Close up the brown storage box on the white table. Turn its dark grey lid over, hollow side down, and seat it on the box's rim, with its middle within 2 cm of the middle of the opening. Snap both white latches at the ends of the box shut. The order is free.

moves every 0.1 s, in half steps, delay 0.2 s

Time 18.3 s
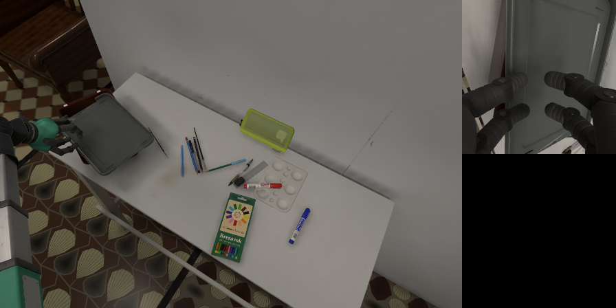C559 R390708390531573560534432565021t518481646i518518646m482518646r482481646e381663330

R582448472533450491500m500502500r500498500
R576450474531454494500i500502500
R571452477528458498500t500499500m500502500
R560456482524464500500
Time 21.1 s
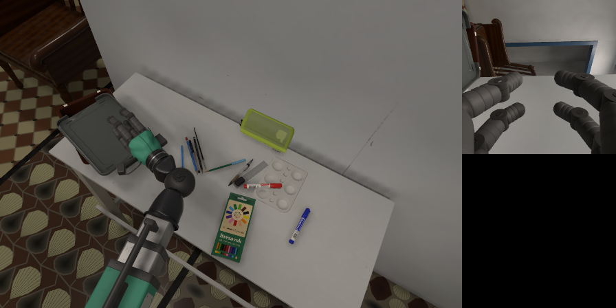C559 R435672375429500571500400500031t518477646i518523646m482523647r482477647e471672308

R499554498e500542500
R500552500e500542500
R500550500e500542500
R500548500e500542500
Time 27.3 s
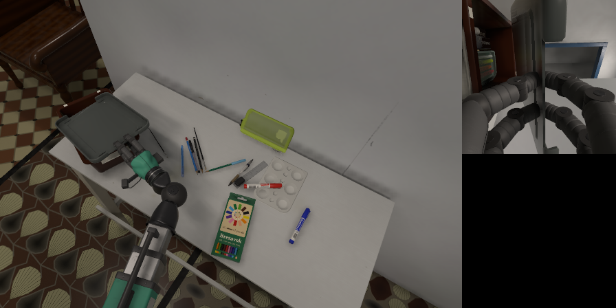C559 R427706383429500570500400500000t519495645i518507646m482507646r482495645e464706316

R486470509477502544500t500524485i500462471m500461470r500535475
R483468510467502556500
R485470510462500560500
R486474509459496562500
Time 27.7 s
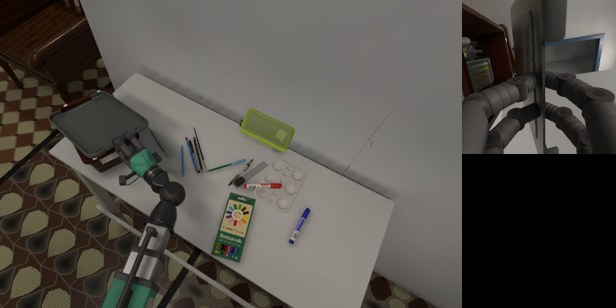C559 R424701384430492571527405516000t518495645i518507646m482507646r482495645e461706316

R486478507455494564500
R487480506453492565500
R489482505453490565500
R488486508452490565500
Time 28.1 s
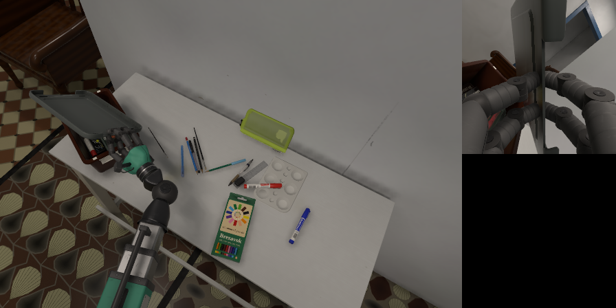C559 R422697386433485573561433542000t518495645i518507646m482507646r482495645e457706317

R488488508451488564500
R487490506451488564500
R490494507451488564500
R489496505451488564500
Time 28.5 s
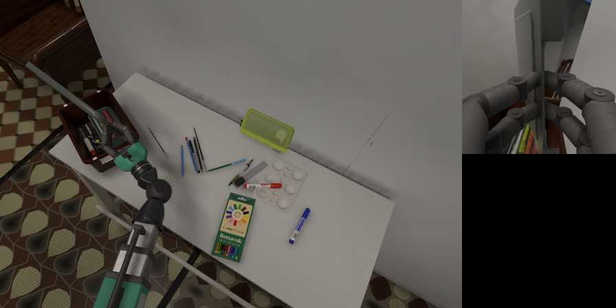C559 R419694388435481574576488564000t518495645i518507646m482507646r482495645e454706318

R487498506448486563500
R487500506447486561500
R488502508449488560500
R488506508449490560500
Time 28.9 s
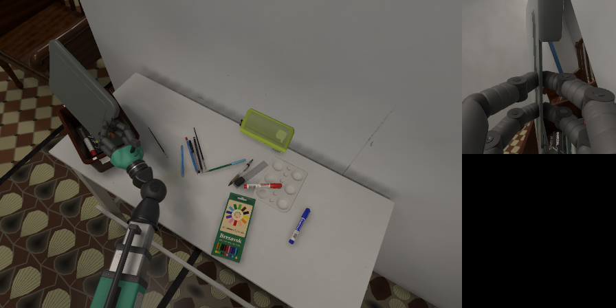C559 R417694389437480575561548563000t518495645i518506646m482506646r482495645e451706318

R486508507450490557500
R486512507451490555500
R485516510452492552500
R485520510455496544500i500464473m500463472r500537473
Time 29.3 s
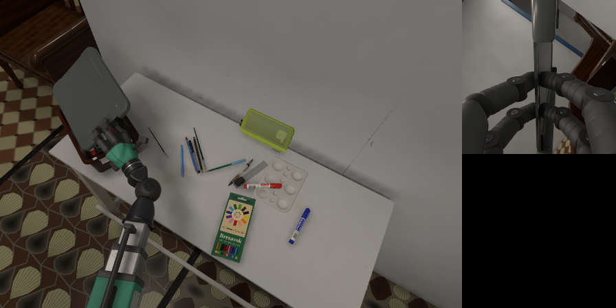C559 R413696391440484578521591535000t518494646i518506645m482505645r482493646e447706318

R482522509462500536500
R487514506475500523500
hold
hold
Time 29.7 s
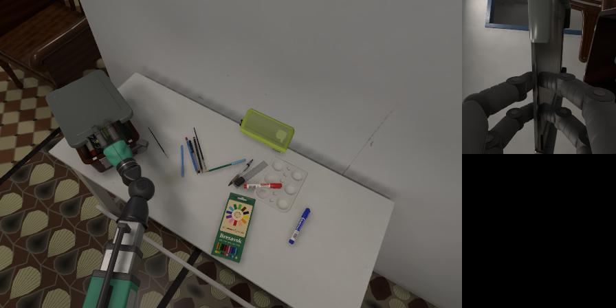C559 R410700393442490581496600509000t518494646i518505645m482505645r482493646e444706318

R500500500
hold
R502506499499502498500
R503512496496504495500
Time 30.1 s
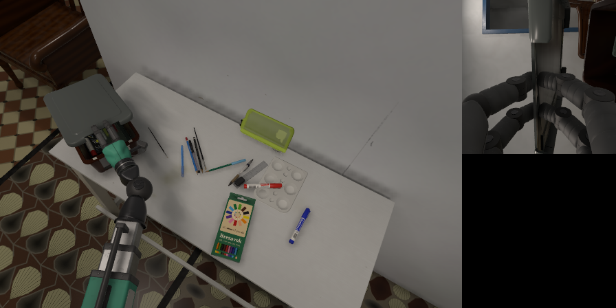C559 R410701393442491581495600507000t518494646i518505645m482505645r482493646e444706319

R502516499495504494500
R501518502493502495500i500464474m500464473r500538472
R499516503494500496500
R497514504496500495500
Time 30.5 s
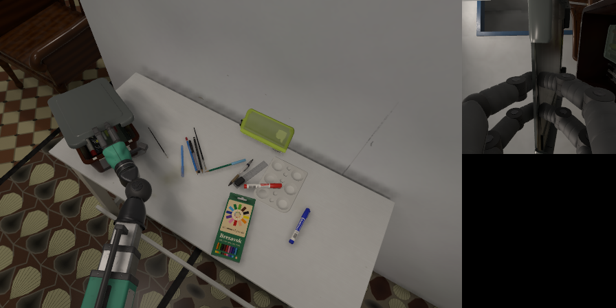C559 R410704393443497582499600503000t518494646i518505645m482505645r482493646e443706318

R497514504496500495500
R497514504495500498500
R501518497493500495500
R505526493489500492500
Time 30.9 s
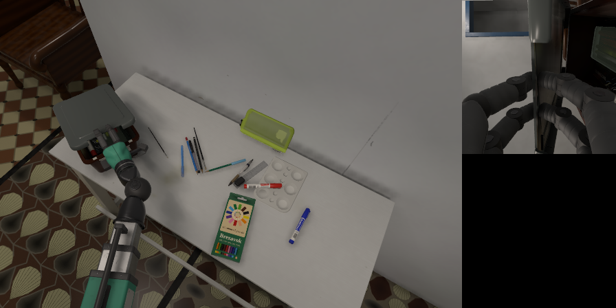C559 R410707394443503582502600498000t518494646i518505645m482505645r482493646e443706318

R506530490488500493500
R505532493488500493500
R505530493488500493500
R505526493489500492500
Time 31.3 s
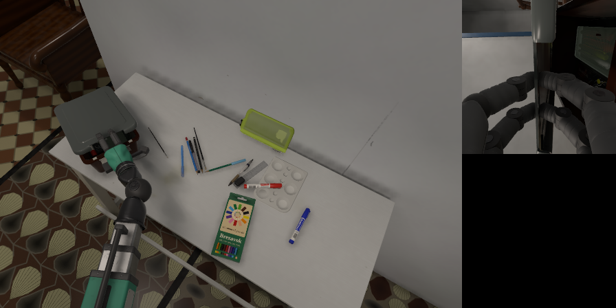C559 R411713392444512582507599490000t518494646i518506645m482505645r482494646e443706317

R504522494492500493500
R503518496493500495500t500521488i500469480m500469480r500531480
R501508497496500500500t500508496i500487494m500487494r500513494
R502496499501500502500t500499500i500500499m500500499r500499500
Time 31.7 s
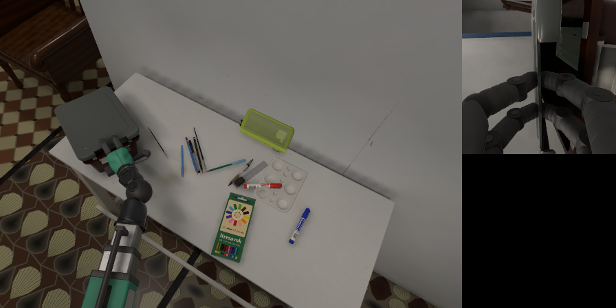C559 R412719391445521581513598483000t518494645i518506645m482506645r482494645e444706317

R504492494504500503500t500498500i500501499m500501499r500498500
R508496489t500500499i500499499m500499499r500501500
R509500487t500499500i500499500m500499500r500500499
R509502487499500498500t500497500i500502500m500502500r500497500
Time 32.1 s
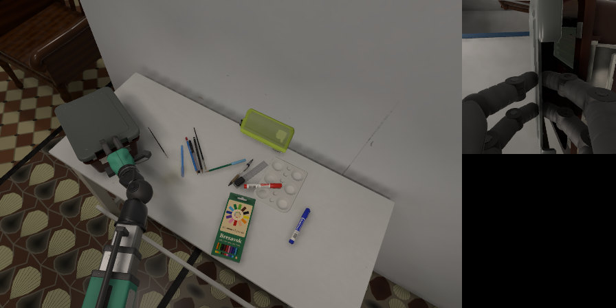C559 R413718390444520581511598484001t518492646i518509646m482509646r482492646e445706315

R507506488497500499500t500486501i500513500m500513500r500486500
R507506488497500499500t500495501i500507500m500506500r500494501
R506506490497500499500t500491500i500510500m500511500r500490500
R506506490496500497500t500497500i500504500r500496500
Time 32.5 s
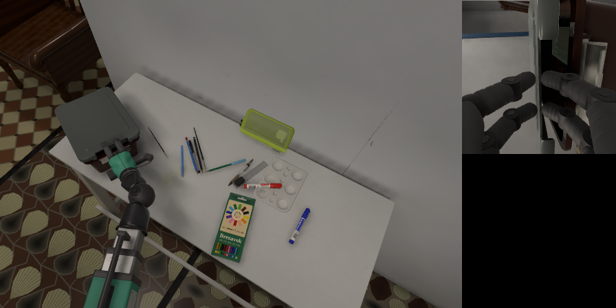C559 R414719387445521580512598482016t518484646i518515646m482516646r482485646e446706313

R509506487t500491500i500508500m500511499r500491500
R512504483m500506500
R508502489
hold
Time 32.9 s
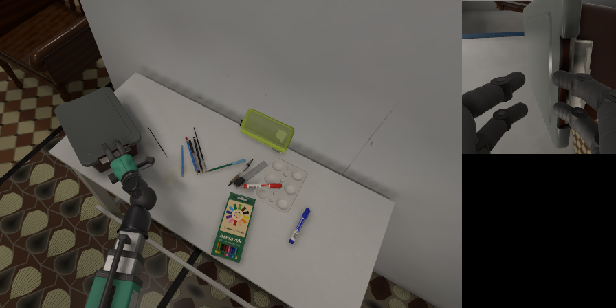C559 R416720385445523580513597481031t518476646i518523646m482525646r482477646e447706310

Rm500499500
Rm500499500
R500502500t500497500i500504500m500503500r500497500
R508512503494500496500m500503500
R515524504490500494500t500497500m500503500r500496500
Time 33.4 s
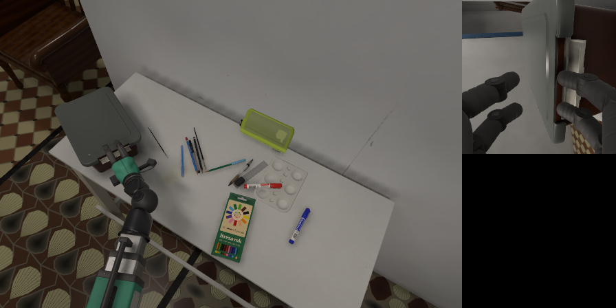C559 R417720384445524580513597481038t518473646i518527646m482527646r482473647e448706310

R508530507487500491500t500496500i500504500m500504500r500496500
R497532512487500491500r500496500
R489526519489500492500t500495500i500505500m500505500r500495500
R485518520493500495500t500497500
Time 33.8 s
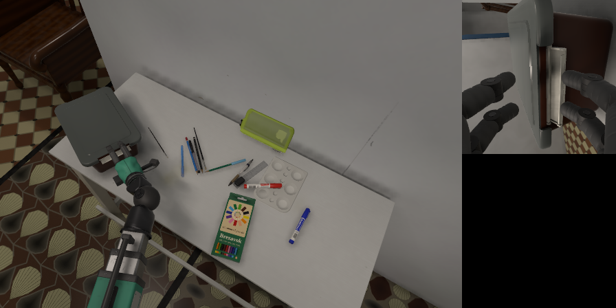C559 R418727385446534577519594472047t518468646i518532646m482531646r482469647e448706313

R485506520t500497500i500503500m500503500r500497500
R489496519501500502500m500502500r500498500
R494488510506500504500
R501484497506500504500
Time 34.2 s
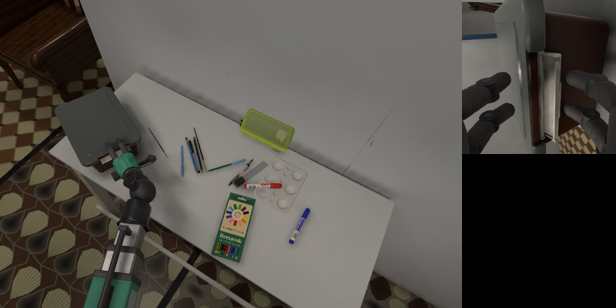C559 R415728390447536577520593470055t518465646i518535646m482535646r482465647e445706318

R507484488507500505500
R509484487507500505500
R509484487507500505500m500498500
R508482489507500505500m500498500
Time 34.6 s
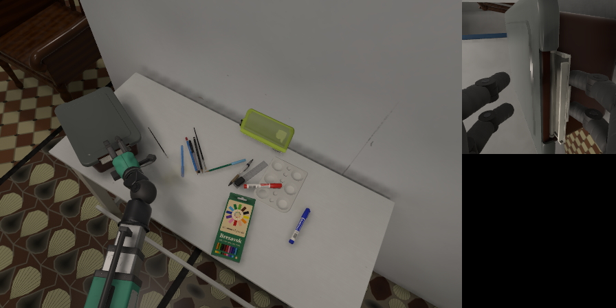C559 R417724388446530578517595475055t518464646i518536646m482537646r482464647e447706315

R505478493509500505500
R503478496510500506500
R498480501507500505500m500499500
R495482504507500505500
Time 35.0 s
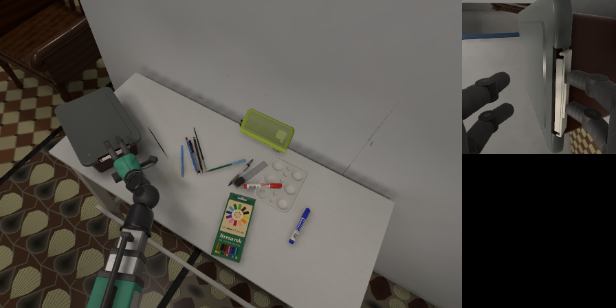C559 R418720387445523580513597481055t518464646i518536646m482536647r482464647e448706313

R495488504
R499494503503500501500
hold
hold
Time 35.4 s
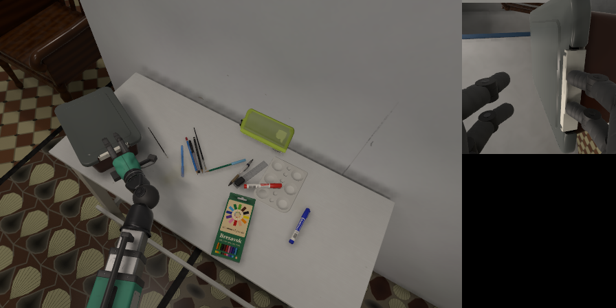C559 R417718387444519581511598484055t518464646i518536646m482536647r482464647e448706313

hold
R498496501
R498484501e498484501
R500466500e500468500
R500454500e500458500
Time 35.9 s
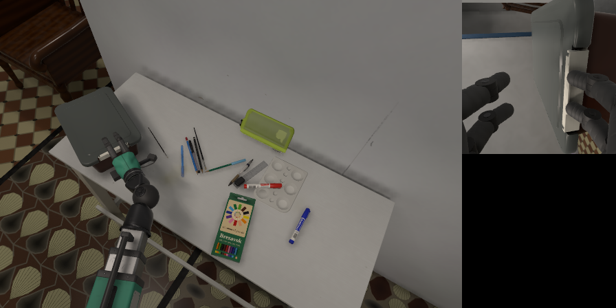C559 R417716387444519581511598484055t518464646i518536646m482538647r482464647e448704313

R500452500m500490499e500456500
R501462497m500485499e502464499
R501480497m500482498e502480499
Rm500496500
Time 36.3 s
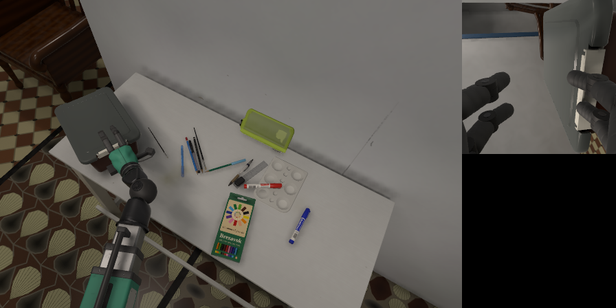C559 R417706387444519581511598484055t518464646i518536646m482536646r482464647e448695313

Rm500501500
Rm500503501
hold
R501500502
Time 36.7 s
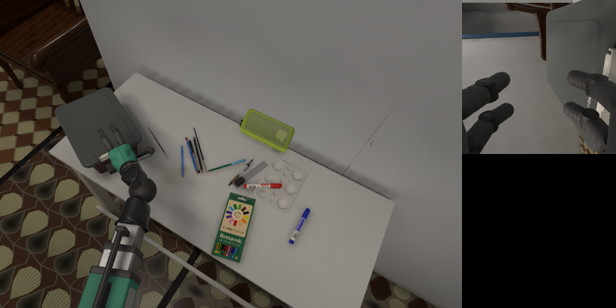C559 R417706387444519581511598484055t518464646i518536646m482535647r482464647e448695313

R511480519505508511500
R526452545513518523500
R530452577515526522500
R525470603509532514500
R521486618506536504500
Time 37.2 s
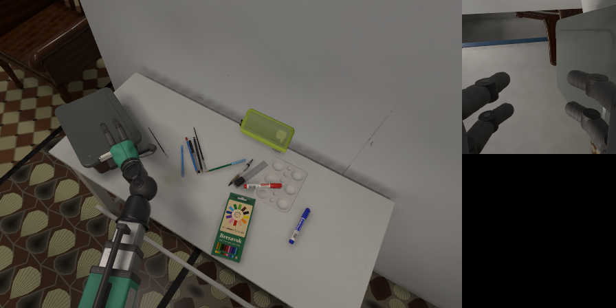C559 R421700394450509586500599490055t518464646i518536646m482536647r482464647e448695318

R521492623505538496500
R519492624506540495500
R518488625507544497500
R514486626506548499500
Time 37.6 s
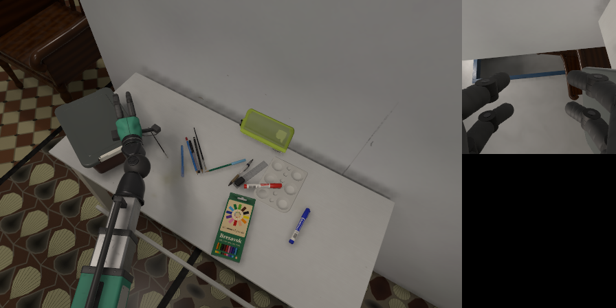C559 R426697421475503597496600495055t518464646i518536646m482536647r482464647e439695339

R510484626509552500500
R499478618511554495500
R488470605512556488500
R476462589515554486500
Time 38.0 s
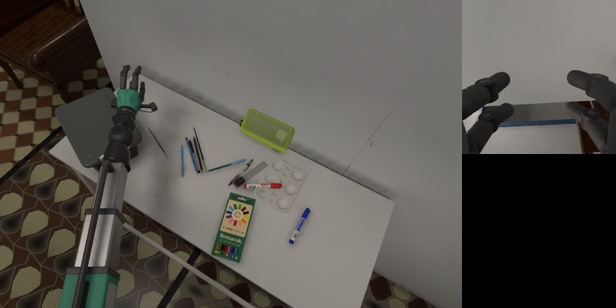C559 R430693449512498599496600503055t518464646i518536646m482536647r482464647e422695366

R465458575516554488500
R457478558512554503500
R451512546509552523500
R441542530501552535500
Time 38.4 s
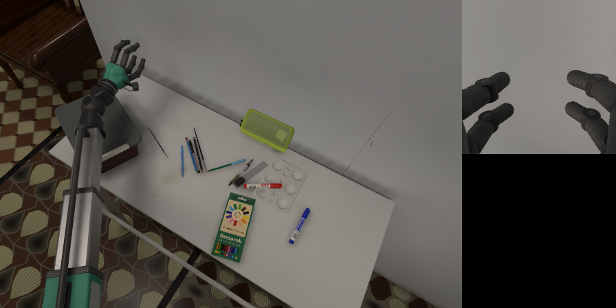C559 R424686468554486583507599513055t518464646i518536646m482536647r482464647e396695393

R429564519494552538500
R414574506490550538500
R407576496486546536500
R405574486482540531500
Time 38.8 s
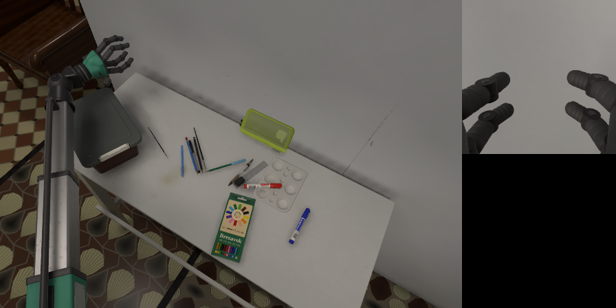C559 R412696472580503560487598512055t518464646i518536646m482536647r482464647e366695414

R405568481480534527500
R407560478479530526500
R416552478480526523500
R444534485487516515500
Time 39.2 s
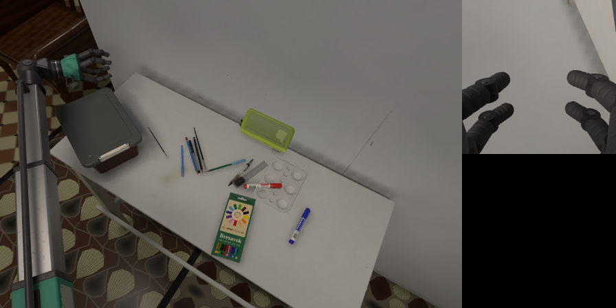C559 R391712468590528533468595506055t518464646i518536646m482536647r482464647e342695426

R477514493495506507500
hold
hold
R503500501
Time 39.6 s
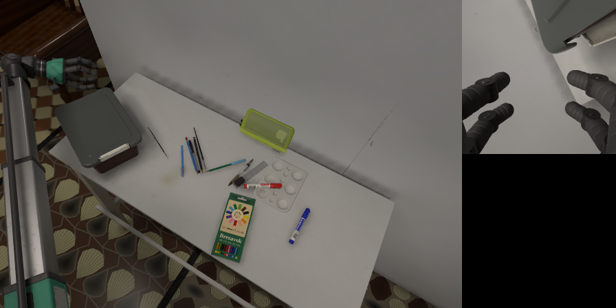C559 R381718465590539521460592502055t518464646i518536646m482536647r482464647e335695429

hold
hold
R503500501
hold
hold
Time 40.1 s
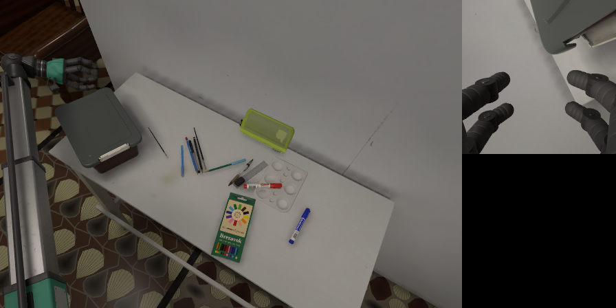C559 R381718465590539521460592502055t518464646i518536646m482536647r482464647e336695429

R499518489498508510500
R499536479496516520500
R501542475498520523500
R507538472502520523500
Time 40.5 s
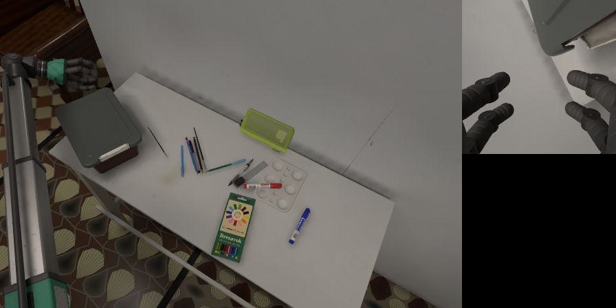C559 R381721464588543517456590503055t518464646i518536646m482536647r482464647e337695430

R513524472509522514500
R516506473513524505500
R508492480516522497500
R500484491518516491500
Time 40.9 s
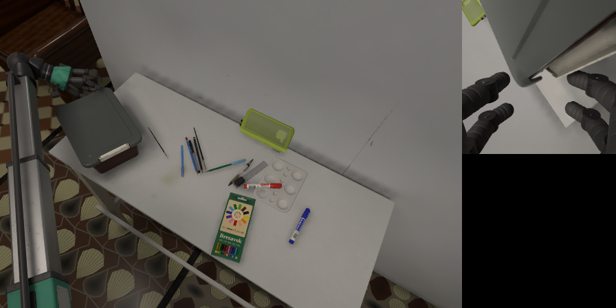C559 R383728456584554504446583517055t518464646i518536646m482536647r482464647e341695431

R494482501514508491500
R493484503507502492500i500499500
R492482506504496489500
R490480507501492488500
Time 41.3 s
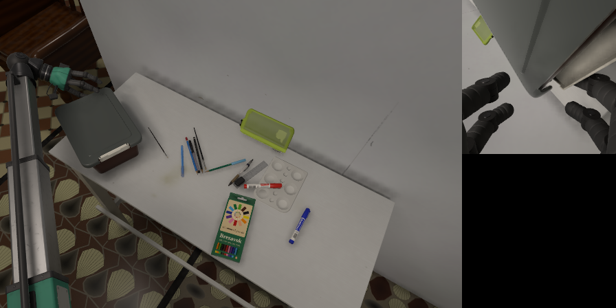C559 R383724456588548503453583529057t518464646i518537646m482536647r482464647e339695431

R490478503501492488500i500498500
R495478498501494488500i500499500
R498480496501498488500
R502484495500500491500i500499500
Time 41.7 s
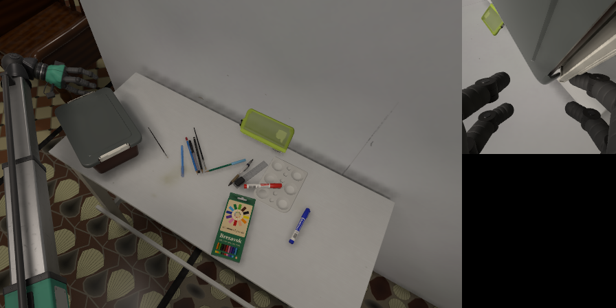C559 R381720456591540508459587528056t518464646i518537647m482536647r482464647e335695429

R502490495
R503494496501500497500
hold
hold
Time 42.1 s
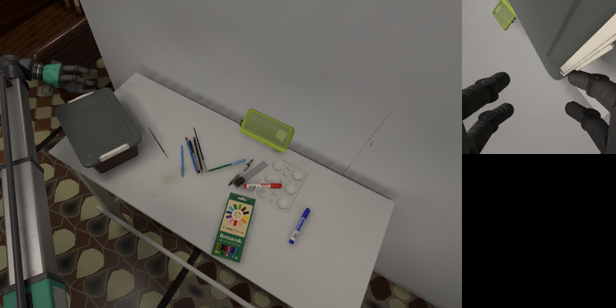C559 R381717455593537508463588528056t518464646i518536647m482536647r482464647e335695428

hold
hold
hold
R497500499
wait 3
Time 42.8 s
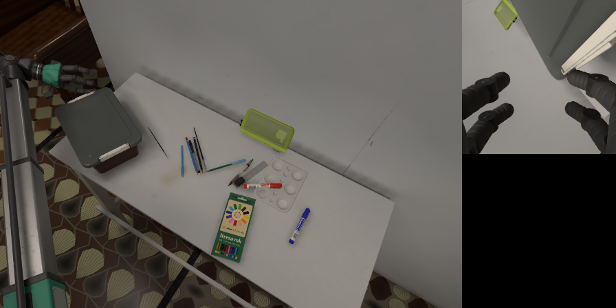C559 R381717455593536508463589528056t518464646i518536647m482536647r482464647e334695427

R500496500
R500484500e501484497
R500468500e501468497
R500454500e499460498
R500446500e499456498
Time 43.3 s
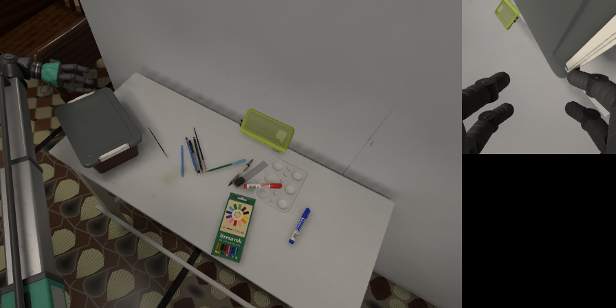C559 R381713455593536508463589528056t518464646i518536647m482536647r482464647e334691427

R500446500e499456498
R500448500e499456498
R500450500e499458498
R500452500e501458497
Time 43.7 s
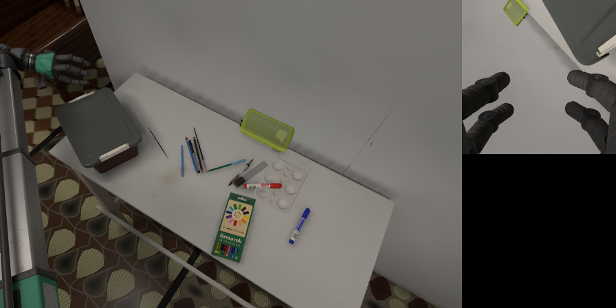C559 R381702455593535508464589528056t518464646i518536647m482536647r482464647e334681428

R502462499e504458498
R502476499e504470498
R500492500
hold
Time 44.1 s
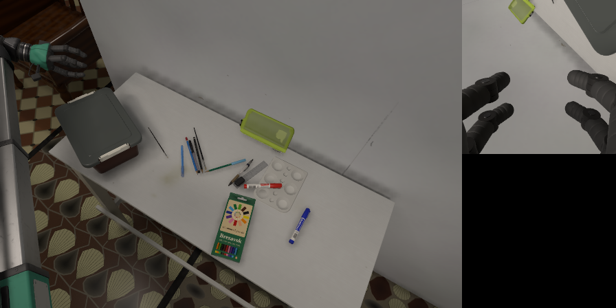C559 R381694455593536508463588528056t518464646i518536647m482536647r482464647e334672427

hold
hold
hold
hold
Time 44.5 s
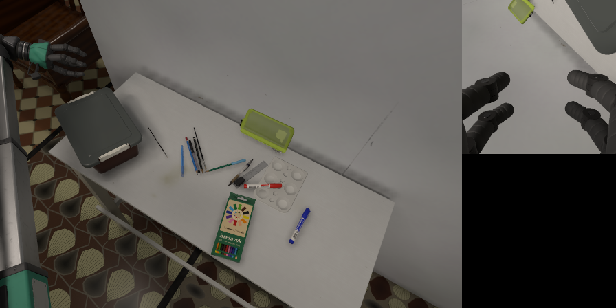C559 R381694455593536508463588528056t518464646i518536647m482536647r482464647e334672427

hold
hold
hold
hold
